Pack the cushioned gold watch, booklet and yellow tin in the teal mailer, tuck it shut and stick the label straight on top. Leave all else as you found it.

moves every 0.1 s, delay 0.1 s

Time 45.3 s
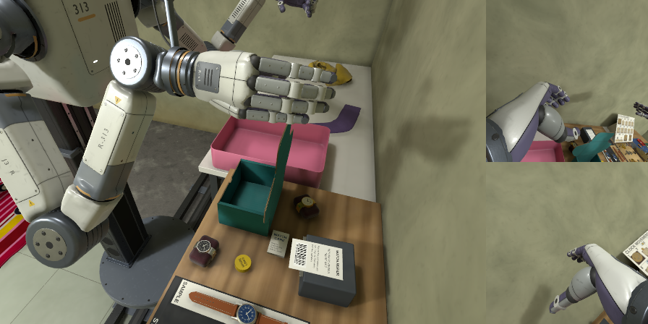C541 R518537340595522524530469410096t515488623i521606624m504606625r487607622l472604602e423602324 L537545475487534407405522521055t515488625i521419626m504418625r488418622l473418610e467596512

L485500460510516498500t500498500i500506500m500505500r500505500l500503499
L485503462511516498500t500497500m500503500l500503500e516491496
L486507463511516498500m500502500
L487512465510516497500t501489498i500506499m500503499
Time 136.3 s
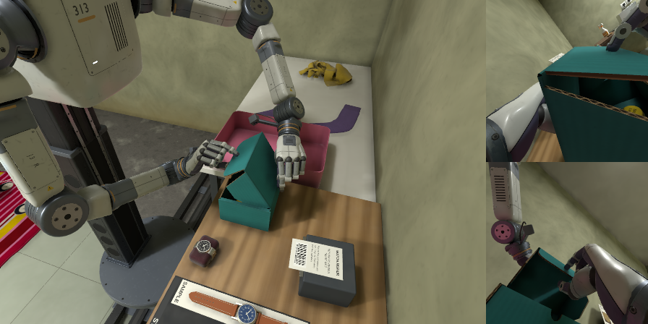C541 R494621395594506468506400498022t515521624i515574625m507544566r490542559l478540553e398618349 L526633382496586450507550586004t519467624i516439625m506457575r490460566l479461560e508555487

R500503500506500518500t500497500i501514497m500500506r500500504l500500503
R500503500506500518500i500505499r500500502l501500502 Lt502509502
R499503501506500517500i500497501r500500502 Lt501509502
R499503500506500516500i500492503 Lt501509502
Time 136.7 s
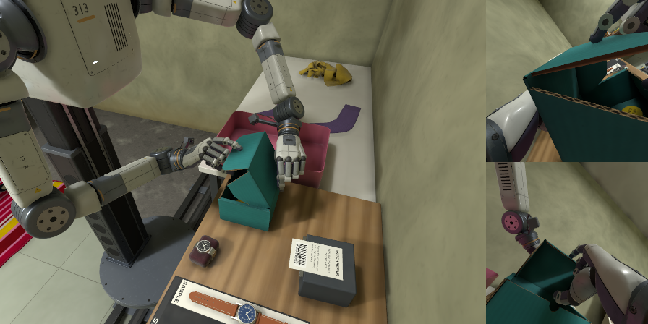C541 R494623395590529469527404491051t515507624i516602621m507543573r490541564l478540558e391618348 L526633382496586450507550586004t519467624i516439625m506457575r490460566l479461560e508555487

R500503500505500515500i500489503r500500501l500500501 Lt500509501
R501503500505500514500i500487503
R500504500503500510500i500487503 Lt500509501
R499504500i500487502
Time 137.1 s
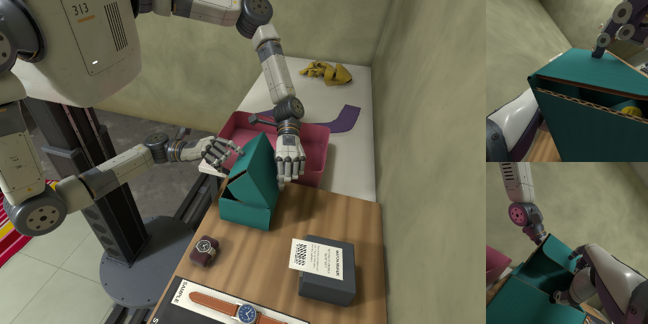C541 R492625395581553472550415483048t515507624i515597623m507544574r490540566l478539559e385618350 L526633382496586450507550586005t516468624i516439625m506457575r490460566l479461560e508555487

R499505500501500502500i500488502
R500505500i500491501 Lt501506501
R500505500i500493501
R499505501i500496500 Lt502504501
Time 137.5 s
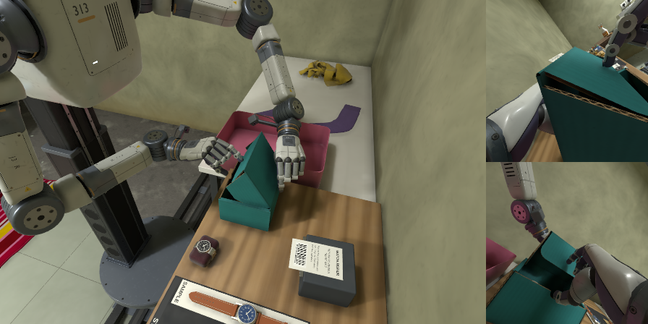C541 R492627395578556474553417481042t515507624i515585626m507544574r490540566l478539559e384618350 L526633382496586450507550586008t515471625i516439625m506457575r490460566l479461560e508555487

R499505501499500499500i500498500 Lt502503501
R499505501498500497500i501500500
R499505500498500495500i501501500 Lt502502501
R500504500499500495500i501501500
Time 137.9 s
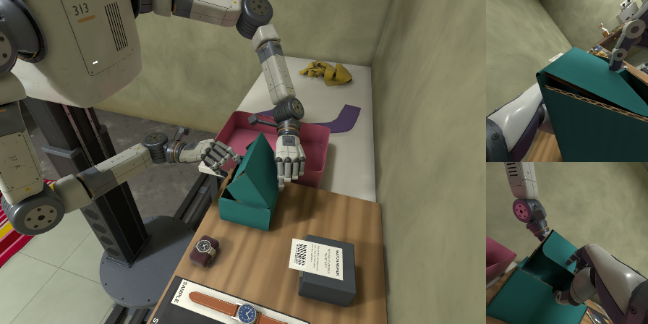C541 R491629395579554473552416483041t515507624i515582626m507544574r490540566l478539559e384618350 L526633382496586450507550586007t515471625i516439625m506457575r490460566l479461560e508555487

R500503500499500497500i500502499 Lt502502500
Lt502501500
Ri500502499
R501500500500500500500i500501500 Lt502501500
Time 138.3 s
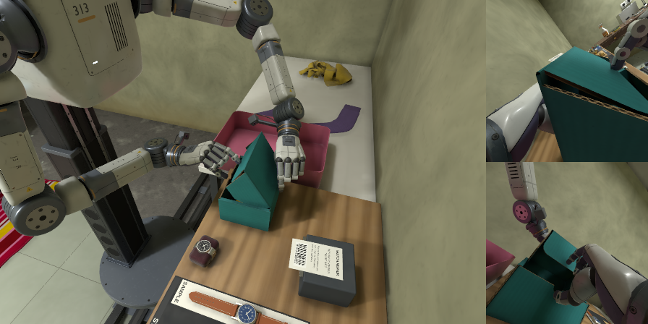C541 R491629395582550472547413484042t515507624i515585625m507544574r490540566l478539559e385618350 L526634382496586450507550586007t515470625i516439625m506457575r490460566l479461560e508555487

Ri500501500 L499500500
L495492500t502501500
Ri500501500 L489482500500499500500
R499500499501500501500i500502501 L482472502t503500500
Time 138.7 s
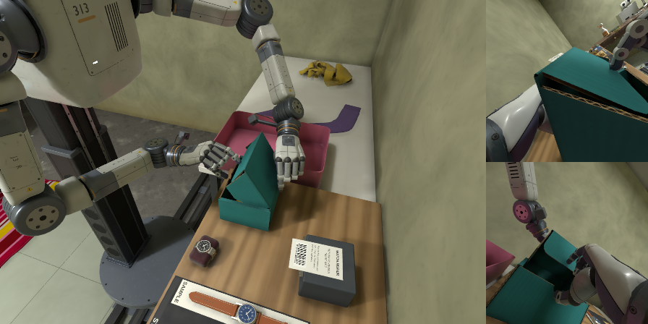C541 R491630395582550472547413484042t515507624i515585625m507544574r490540566l478539559e385618350 L525633382496587450507550586007t514470625i516439625m506457575r490460566l479461560e508555488

R498500499501499502500 L476467506
R497500499501499503500 L474465508t503499501
R497501499 L474467508
R497505499499499498500 L479482506
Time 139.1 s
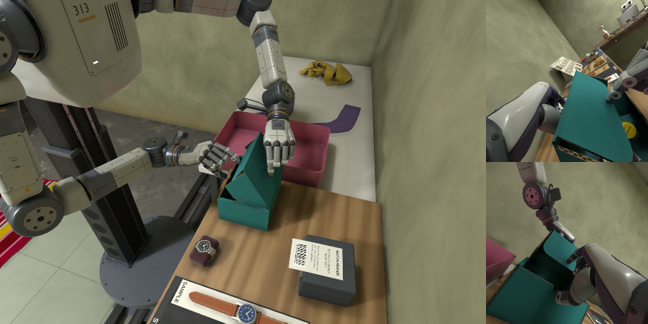C541 R490630395581552473549414484043t515507624i515586626m507544574r490540566l478539559e384617349 L517620384497587450506550586005t514468624i516439625m506457575r490460566l479461560e507547496

R498510500498499494500 L485498505
R499513500497500490500 L490508503t504501500
R500515500496500487500i499502499 L492509503
R501515500496500486500 L493509502
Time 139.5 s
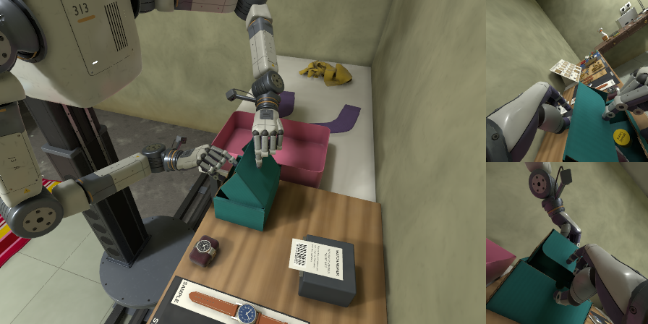C541 R489632395584547473545412485043t515507624i515586626m507544574r490540566l478539559e385617348 L510616386497587450506550586003t514466625i516439625m506457575r490460566l479461560e506546501

R501514500496500488500 L493508502t504503500
R501513500497500491500i500503500 L493509502t504504500
R501512500498500493500 L494510502
R501512500499500495500 L495510502t504505501
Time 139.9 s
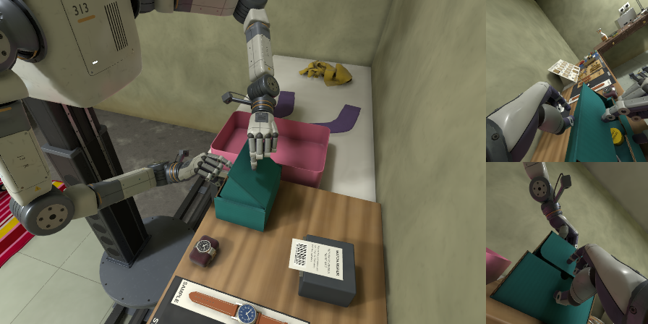C541 R489638396591529471528404491043t515507624i514586625m507544574r490540566l478539559e390618350 L507619387497587450506550586002t514465624i516439625m506457575r490460566l479461560e505549503

R501511499498500495500 L495510502
R501504499498500494500t500500501 L496511501
R501497500497500492500 L497511501t505506502
R500493500497500490500 L498511500
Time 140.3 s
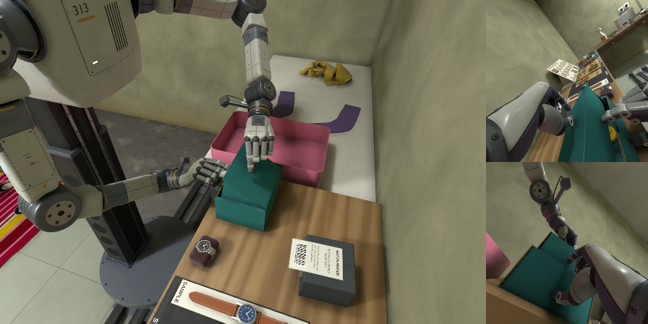C541 R488641396593521470520402494043t515507624i515587625m507544574r490540566l478539559e393618352 L505622388497586450506550586003t515466623i516439625m506457575r490460566l479461560e504553503

R499491500497500491500t500499500i500501500 L498512500t505507502
R495487500499500497500t501507500i501493500 L498513501
R491484501501500504500t501515499i501485499m500500497r500500497l501500497 L499513500t504508502
R486483501503500508500t501521498i501480498 L499513500t503508502
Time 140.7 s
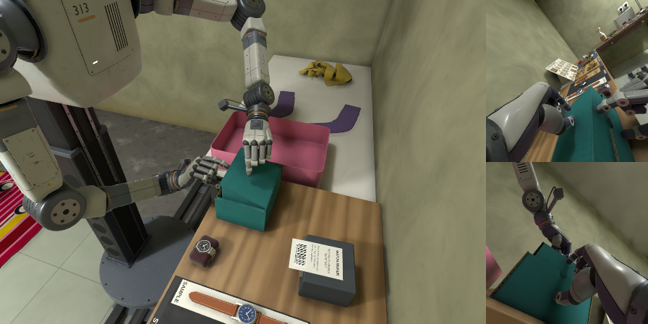C541 R487638396595510470510401497044t515505625i515586625m507544574r490540566l478539559e394618352 L504625388497586450506550586003t516466624i516439625m506457575r490460566l479461560e503555503

R484482501503500508500t500496500i500507500m500500501r500500501l500500501 L499511500t501506502
R486477496503500508500i499514501r500500502l500500502 L500510501t500505501
R489472491503500508500 L501509501t499504501
R491469488503500508500r500500501 L501508500t498504501
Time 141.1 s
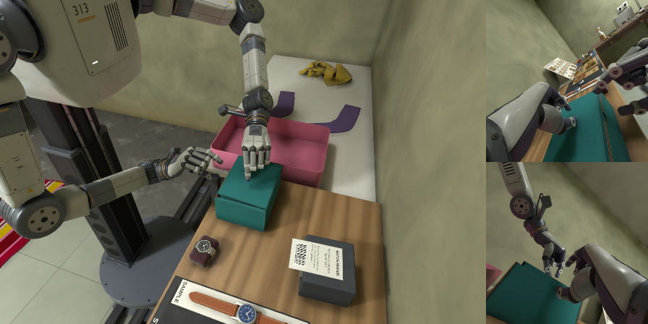C541 R481629396593523470522403493035t516512625i515582625m507543573r490540565l479539559e385617347 L504630388496587450506550586006t518469625i516439625m506457575r490460566l479461560e502559503

R491470487502500508500 L501507500t497504501
R492474486501500505500 L501506500t497503500
R494480485 L502506500t496503500
R498489489 Lt496504500
